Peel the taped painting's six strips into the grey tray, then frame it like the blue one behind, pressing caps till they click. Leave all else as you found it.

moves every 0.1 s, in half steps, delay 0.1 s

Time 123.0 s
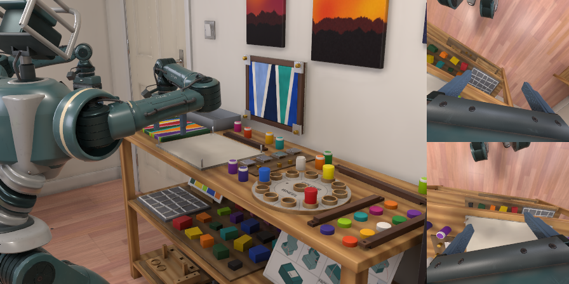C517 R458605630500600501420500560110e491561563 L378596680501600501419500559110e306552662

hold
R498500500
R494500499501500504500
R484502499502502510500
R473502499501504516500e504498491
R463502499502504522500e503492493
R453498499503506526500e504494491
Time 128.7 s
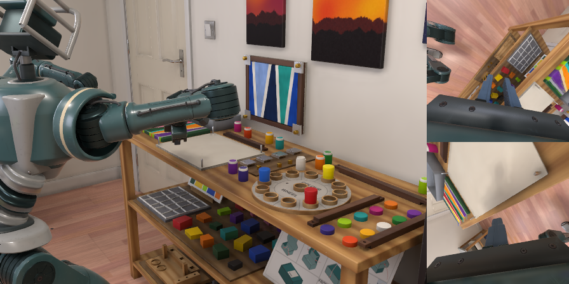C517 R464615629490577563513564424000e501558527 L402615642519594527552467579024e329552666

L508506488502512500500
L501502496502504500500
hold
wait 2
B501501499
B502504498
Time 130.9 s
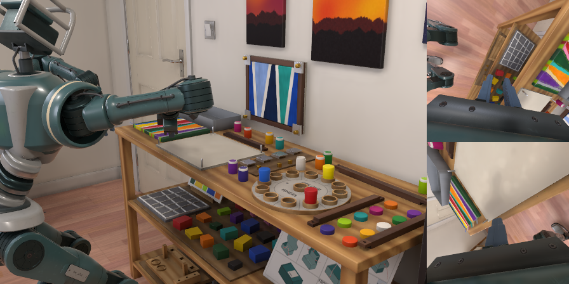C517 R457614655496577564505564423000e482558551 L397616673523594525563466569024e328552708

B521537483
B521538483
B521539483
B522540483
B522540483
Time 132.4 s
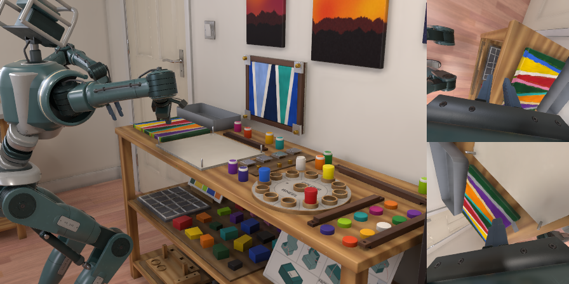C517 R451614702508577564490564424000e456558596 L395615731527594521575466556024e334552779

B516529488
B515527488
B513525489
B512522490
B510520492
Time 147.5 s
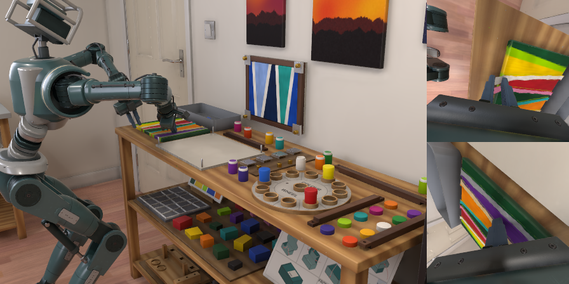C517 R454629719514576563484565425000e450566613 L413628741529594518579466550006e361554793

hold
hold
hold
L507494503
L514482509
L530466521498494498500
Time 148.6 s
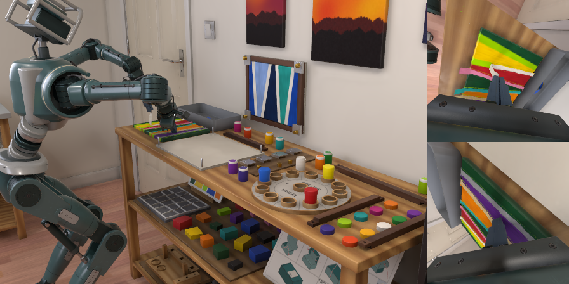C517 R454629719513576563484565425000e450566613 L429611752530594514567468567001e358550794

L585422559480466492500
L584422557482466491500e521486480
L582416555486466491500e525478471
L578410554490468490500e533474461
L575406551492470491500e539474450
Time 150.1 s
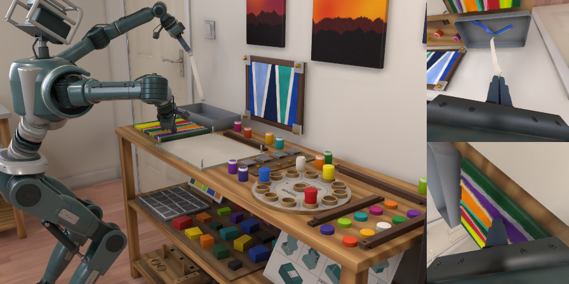C517 R454629719514576563484565425000e450566613 L469552786555582518464504593001e370536774

L504508530473452485500
L504504522480464490500e496498503
L503504514487476494500
L502502508493488497500
hold
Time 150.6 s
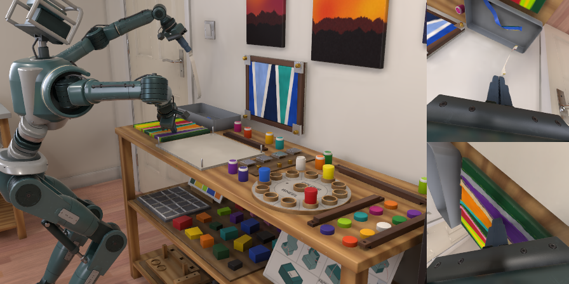C517 R454629719514576563484565425000e450566613 L469553791556580521440522577001e369536776

hold
hold
hold
hold
hold
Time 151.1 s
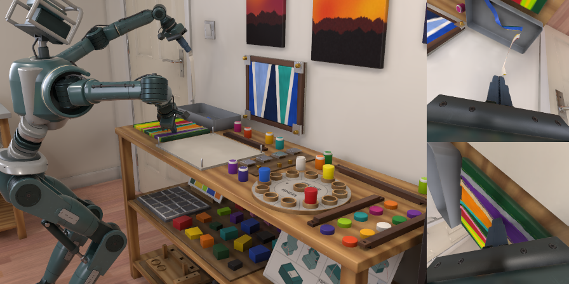C517 R454629719513576563484565425000e450566613 L469553791556580521440522577001e369536776

hold
hold
hold
hold
hold
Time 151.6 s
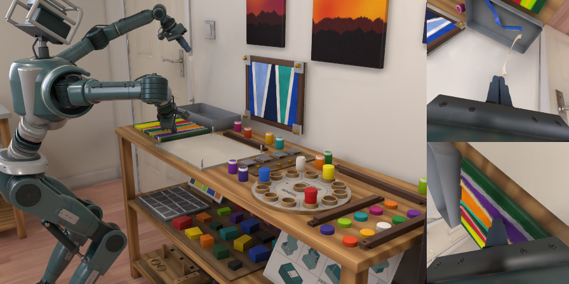C517 R454629719513576563484565425000e450566613 L469553791556580521440522577001e369536776

hold
hold
hold
hold
hold
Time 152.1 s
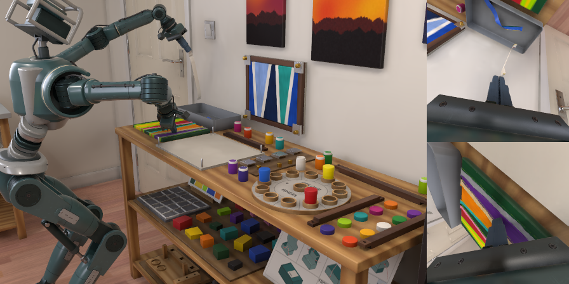C517 R454629719513576563484565425000e450566613 L469553791556580521440522577001e369536776

hold
hold
hold
hold
hold
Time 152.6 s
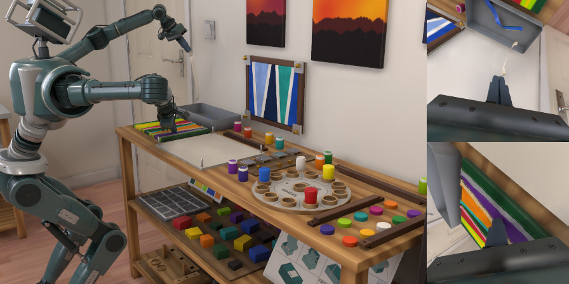C517 R454629719513576563484565425000e450566613 L469553791556580521440522577001e369536776

hold
hold
hold
hold
L502516502498500502500
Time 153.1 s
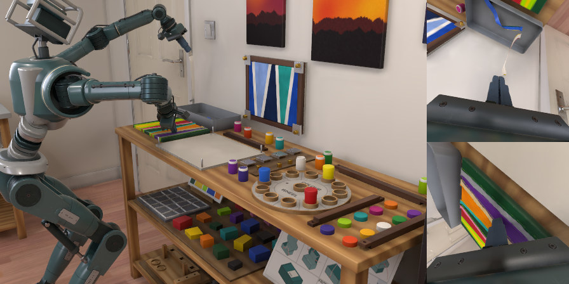C517 R454629719513576563484565425000e450566613 L469553791556580521440522577001e369536776

L502534502497500507500
L500560502496500511500
L500582500495500515500
L504596499493500516500
L510600490492500514500e518538500
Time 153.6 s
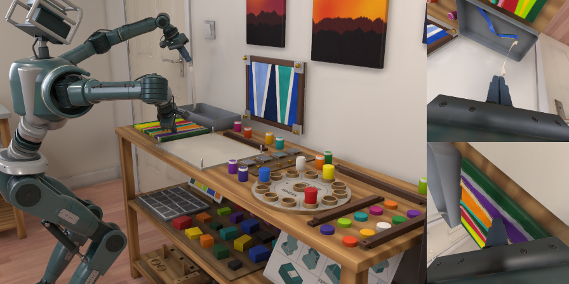C517 R454629719514576563484565425000e450566613 L469570791548586517438519576001e372543778

L520600476e518538499
L531598461496500501500e519540494
L541596449495502495500e522544490
L548592442496502491500
L549590437498502488500
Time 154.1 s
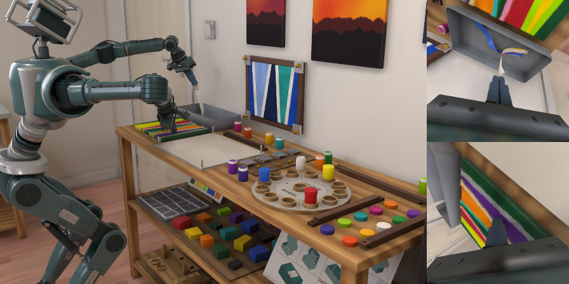C517 R454629719514576563484565425000e450566613 L478596780548587513438522576001e377555775

L551588437497500486515
L549578437495500487500
L549562436495502485519
L550540433496504480500e519530464
L549522429495504476500e516518466
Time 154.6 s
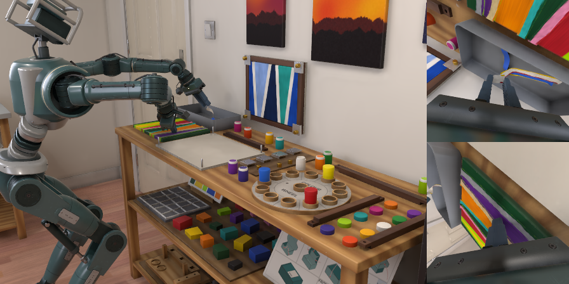C517 R454629719513576563484565425000e450566613 L491614762560579510444533576024e384567766

L544508422493502475500e511512471
L537500417493502473500e510508478
L531494419493504473500e509506482
L524492424493504477500e506498480
L517496442495504483500
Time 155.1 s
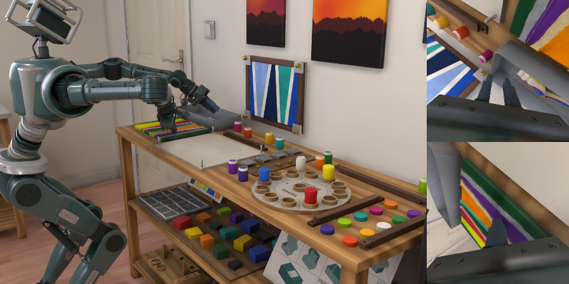C517 R454629719514576563484565425000e450566613 L501614741577563503456550575024e387568759

L511496463496502489500
L507500484497500494500
hold
hold
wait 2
L490498512503504506500
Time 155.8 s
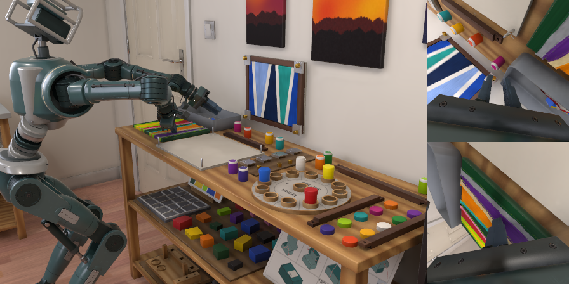C517 R454629719514576563484565425000e450566613 L502613736581559501460554574024e388569757

L477496529507510513500
L457490553513516526500
L440486571517520535500
L428480581519526543500
L421480589521528547500e477466537
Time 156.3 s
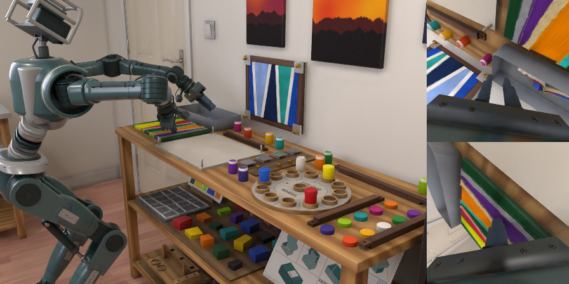C517 R454629719513576563484565425000e450566613 L492611748567574499460537584024e383563769

L420480591522528549500e482466522
L418478591523528546500e489472516
L417480575523532542500e485472517
L415488553524536538500
L413500515524542528500
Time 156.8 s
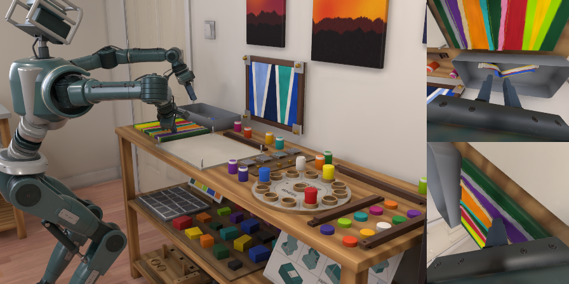C517 R454629719513576563484565425000e450566613 L470605770532595504477504597024e377555776

L412512476524548518500
L408520449522554510500
L410524434522556508500e456474537
L409524430522558506500e466474525
L411524428522558506500e473478518
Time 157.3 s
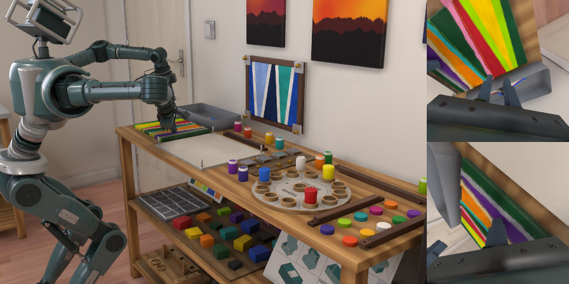C517 R454629719513576563484565425000e450566613 L446608759524596512524482595024e366549787

L409524428520558506500e482482510
L411524428520558506500
L415526431520554506500
L423530438520550506500
L440534453513540506500
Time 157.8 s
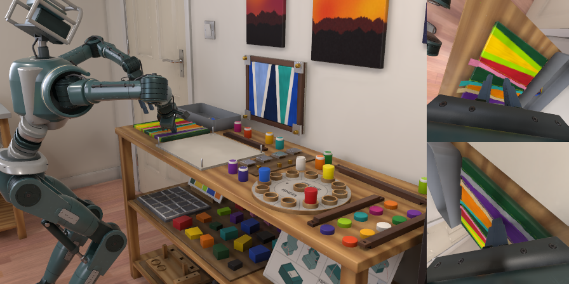C517 R454629719513576563484565425000e450566613 L422614740528595517569468565024e363545788

L459536467509526502500e512502489
L480532483504512501500e511504492
L495524493e507506497
L502514500
hold
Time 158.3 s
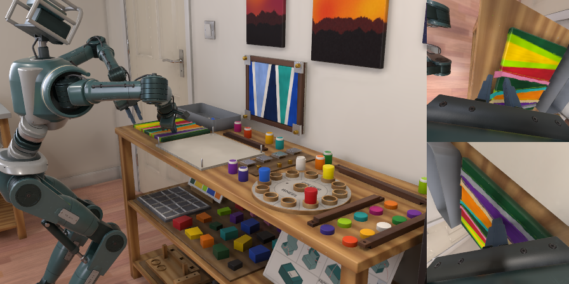C517 R454629719513576563484565425000e450566613 L414622733529594519579465550024e366547786

hold
hold
L502508502
L505516503
L509524504
L509526506
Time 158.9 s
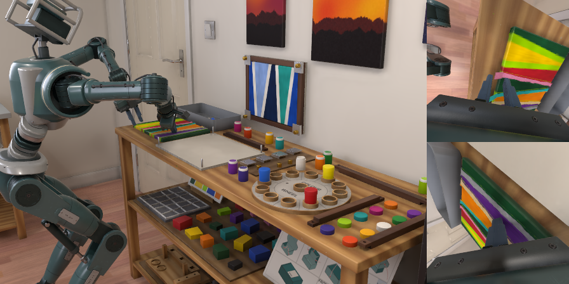C517 R454629719513576563484565425000e450566613 L415624734529594519579466551024e367549786

L507522505
L507516503500502500476
hold
hold
hold
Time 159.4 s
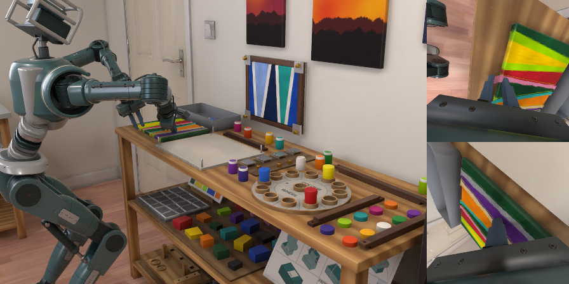C517 R454629719513576563484565425000e450566613 L417629735529594518579466550014e367551786

hold
hold
L502500502
L507494505
L516484509498498500500
